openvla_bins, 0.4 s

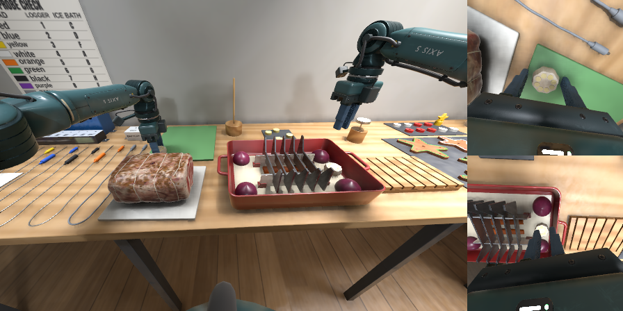R 327 -93 471, -1 82 57, 95 -17 26, 18. L -275 -17 577, 0 83 56, -24 -54 80, 66. Base. Head -3 34. Camera 339, 0 -83 -56

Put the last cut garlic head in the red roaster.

128 128 128 128 128 128 42 128 128 128 130 128 128 103 128 128 128 128 128
